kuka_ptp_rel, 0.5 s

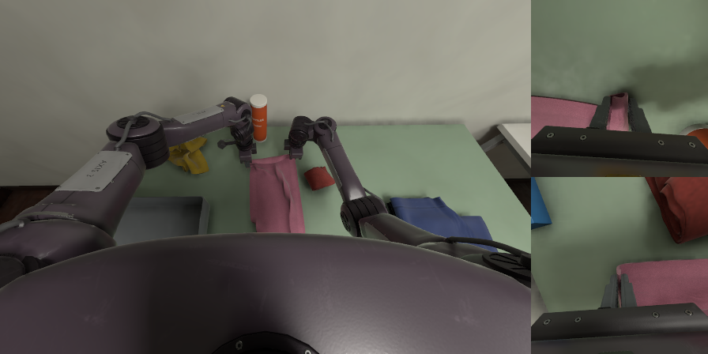R joints 30 5 -16 67 -61 -78 -16, 580 -119 39, 17 0 -98, -98 0 -17, 4. L joints 71 10 -97 51 -69 -8 45, 556 81 18, 0 0 -100, 100 8 0, 28. Torso joints 786. Base. Head 0 62. Camera 121 0 697, 47 0 -89, 0 -100 0

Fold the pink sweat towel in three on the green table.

R: PTP_REL {A1 0.09, A2 0.01, A3 0.01, A4 -0.13, A5 0.02, A6 0.04, A7 -0.06}
R: GRIP(0.0)
L: PTP_REL {A1 -0.15, A2 -0.06, A3 -0.02, A4 -0.11, A5 0.31, A6 -0.07, A7 -0.14}
L: GRIP(15.1)
